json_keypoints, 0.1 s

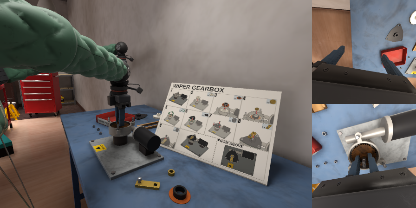R 657 -295 965, 0 0 -100, 16 -99 0, 23. L 809 275 1123, 0 0 -100, 0 -100 0, 110. Camera 518 -903 1183, 44 87 -22, 90 -44 3
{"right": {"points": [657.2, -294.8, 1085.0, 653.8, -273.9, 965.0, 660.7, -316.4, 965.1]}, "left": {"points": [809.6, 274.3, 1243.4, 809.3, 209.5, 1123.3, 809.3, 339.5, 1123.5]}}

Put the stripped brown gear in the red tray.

{"right": {"points": [656.8, -294.0, 1109.3, 654.0, -277.2, 989.2, 659.6, -311.5, 989.3]}, "left": {"points": [808.8, 274.6, 1243.8, 808.8, 209.8, 1123.8, 808.7, 339.8, 1123.9]}}
